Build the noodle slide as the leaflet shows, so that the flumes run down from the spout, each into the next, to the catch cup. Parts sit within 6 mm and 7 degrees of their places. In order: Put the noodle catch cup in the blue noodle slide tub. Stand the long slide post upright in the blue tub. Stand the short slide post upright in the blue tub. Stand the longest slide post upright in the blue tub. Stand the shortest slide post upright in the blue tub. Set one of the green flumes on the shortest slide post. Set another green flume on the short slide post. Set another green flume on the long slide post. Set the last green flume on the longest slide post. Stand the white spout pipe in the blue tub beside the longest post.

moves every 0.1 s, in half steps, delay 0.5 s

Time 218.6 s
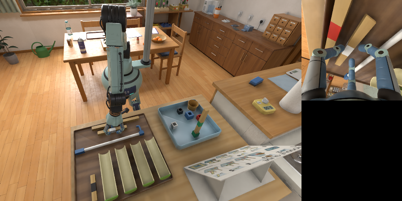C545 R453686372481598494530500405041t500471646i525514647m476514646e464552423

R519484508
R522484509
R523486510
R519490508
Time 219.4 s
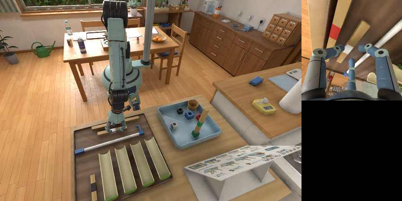C545 R456681373481598494530500405041t500471646i525514647m476514646e465548427

hold
hold
R496518498500502500500
R493534498
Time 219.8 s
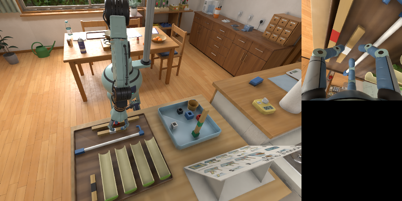C545 R459679375481598494530500405041t500471646i525514647m476514646e466547428

R494534499499502498500
R497528500
R497522500
R497518500
R499510498
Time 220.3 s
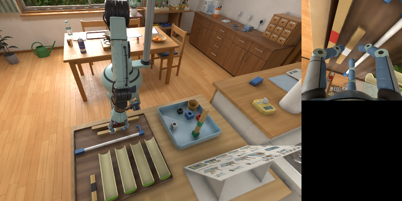C545 R459683374481598494530500404041t500471646i525514647m476514646e467549426

hold
Ri500501500
Rt500504500i496499500m504498500
hold
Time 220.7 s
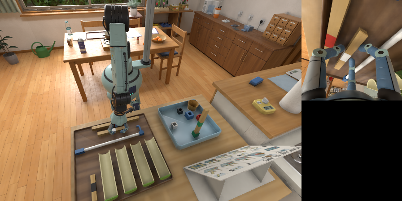C545 R458688374482598494529499404041t500471646i525514647m476514646e466552423

Rm504498500
Rt500504500i496498500m504497500
Rm504497500
Rt500504500i497498500m504497500
Rt500499500i496498500m504497500
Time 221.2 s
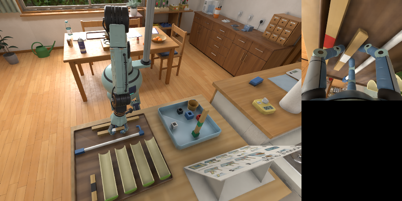C545 R458688374482598494529499404037t500473646i523513646m477514646e466552423

Ri496497500m499500500
Ri496497500
Ri496497500
Rt500508497i492495495m511494495
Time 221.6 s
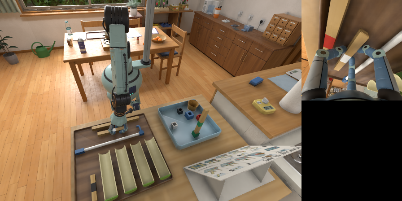C545 R458689374482598494529499404029t500477646i519511646m481511647e466552422

Rt500516493i484490489m521488489
R500498500t500522489i478486483m526485483
R500488500t500522490i484486488m517487489
R500476500t500521490i485487488m515487488
